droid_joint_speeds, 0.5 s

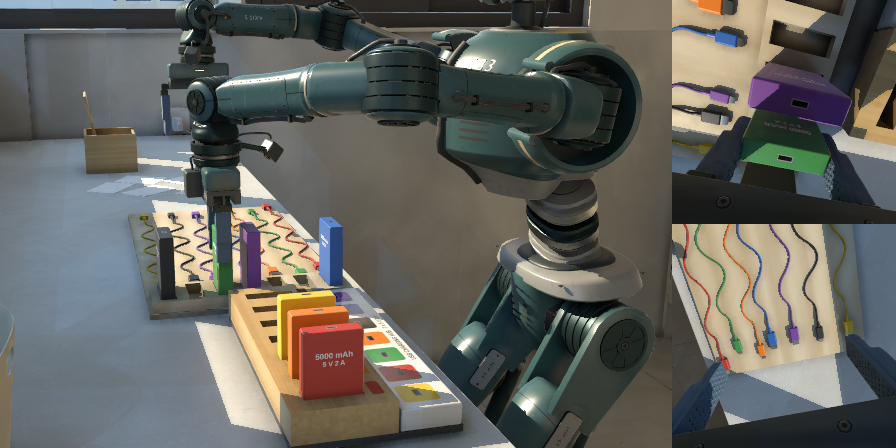R joints 122 58 -118 80 -68 91 -73, 496 -387 187, 0 11 -99, 100 2 1, 110. L joints 100 22 -104 79 -78 82 -124, 525 93 85, -1 0 -100, -2 100 0, 62. Torso joints 379. Base. Camera 675 1311 431, -25 -94 -25, -97 25 1

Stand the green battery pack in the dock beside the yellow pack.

[0.00, 0.00, 0.00, 0.00, 0.00, 0.00, 0.00, 0.00, 0.10, 0.02, 0.06, -0.01, 0.07, 0.11, 0.02, 0.53, 0.000, 0.000, 0.000, 0.000]
